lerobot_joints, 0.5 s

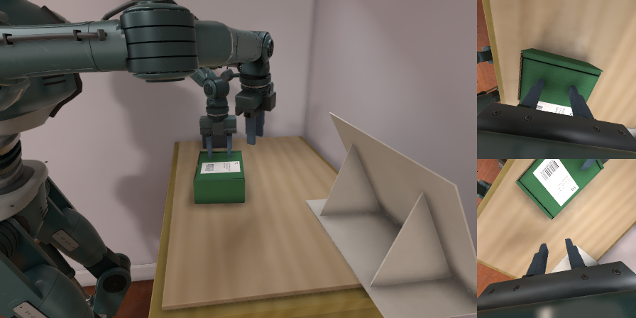R joints 94 26 -96 79 -83 76 -84, 549 -87 1002, 8 17 -98, 68 71 18, 35. L joints 94 26 -119 85 95 -63 -45, 504 129 876, 2 0 -100, 98 -22 2, 50. Torso joints 429. Base. Camera 321 -760 1237, 24 89 -39, 96 -27 0
{"right_j1.pos": 94.1, "right_j2.pos": 26.4, "right_j3.pos": -96.0, "right_j4.pos": 79.5, "right_j5.pos": -83.1, "right_j6.pos": 75.9, "right_j7.pos": -84.4, "right_grip.pos": 32, "left_j1.pos": 94.0, "left_j2.pos": 25.6, "left_j3.pos": -118.7, "left_j4.pos": 85.3, "left_j5.pos": 95.4, "left_j6.pos": -62.6, "left_j7.pos": -44.7, "left_grip.pos": 45, "t1.pos": 429.1, "forward.pos": 0.0, "left.pos": 0.0, "turn_left.pos": 0.0}

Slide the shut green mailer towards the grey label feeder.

{"right_j1.pos": 96.7, "right_j2.pos": 32.5, "right_j3.pos": -97.0, "right_j4.pos": 78.5, "right_j5.pos": -90.2, "right_j6.pos": 72.1, "right_j7.pos": -70.8, "right_grip.pos": 32, "left_j1.pos": 93.5, "left_j2.pos": 31.5, "left_j3.pos": -118.8, "left_j4.pos": 85.9, "left_j5.pos": 94.8, "left_j6.pos": -62.6, "left_j7.pos": -49.9, "left_grip.pos": 45, "t1.pos": 428.7, "forward.pos": 0.0, "left.pos": 0.0, "turn_left.pos": 0.0}
